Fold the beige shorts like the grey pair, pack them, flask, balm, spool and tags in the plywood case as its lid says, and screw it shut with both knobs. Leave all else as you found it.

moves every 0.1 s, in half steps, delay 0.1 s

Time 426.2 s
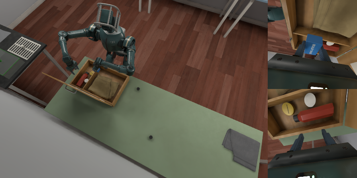C566 R337823449501600499456500410063e315769522 L390823455464591517457500410044e482786428

R451492536 L437520545
R451492536 L437524545
R453492536 L437526545
R453494536500500500503 L438530542
R456496535 L442530541e441508519
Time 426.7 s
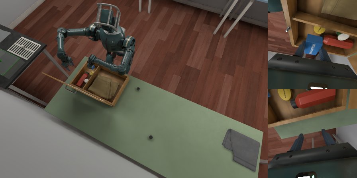C566 R322821460501600499456500410063e310771534 L371831469464591517457500410044e462789431

R460498532 L447528538e445506519
R468498525 L459522530e457508516
R478500517 L472518519e472508511
R490502509 L488510508e489502505
hold
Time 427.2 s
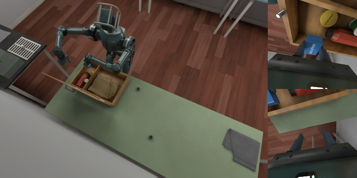C566 R316821465501600499456500410066e308773540 L363836474464591517457500410044e452790436

L500498500
hold
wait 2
L500502500
L500506500
L500510500
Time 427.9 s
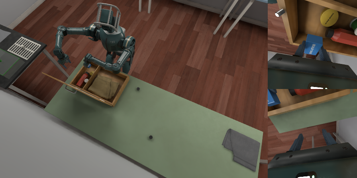C566 R316821465501600499456500410066e308773540 L363836474463591517457500410044e452791436

L500512500
L500512500
L500512500
L500512500
L500512500
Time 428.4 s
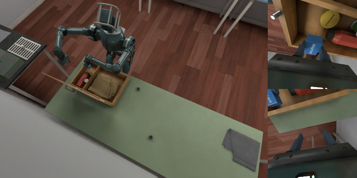C566 R316821465501600499456500410066e308773540 L363839474463591517457500410044e452792436

L500510500
L500510500
L500510500
L500510500
L500512500
